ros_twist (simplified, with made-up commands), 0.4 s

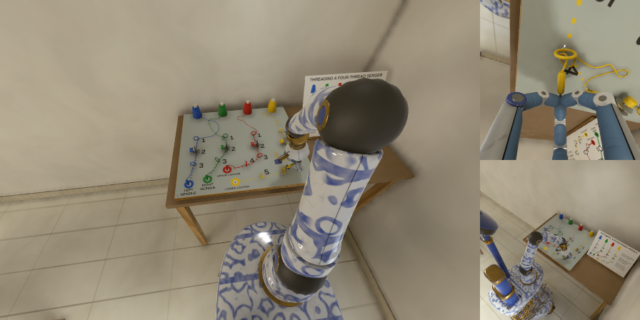R 449 -157 827, 13 -28 -95, 98 -9 16, 0, tips 0 -8 133, 7 5 133, -6 4 133. Base. Head -6 51. Camera 15 142 1426, 62 -7 -78, -11 -99 0

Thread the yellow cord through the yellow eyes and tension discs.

twist: {linear: {x: -0.005, y: 0.016, z: 0.000}, angular: {x: 0.00, y: 0.00, z: 0.00}}
gripper: {position: 0.000}
thumb: {thumb_x: 0.000, thumb_y: 0.000, thumb_z: 0.000}
index: {index_x: 0.000, index_y: 0.000, index_z: 0.000}
middle: {middle_x: 0.000, middle_y: 0.000, middle_z: 0.000}
cmd_vel: {linear: {x: 0.000, y: 0.000}, angular: {z: 0.000}}
head: {pan: 0.00, tilt: 0.00}
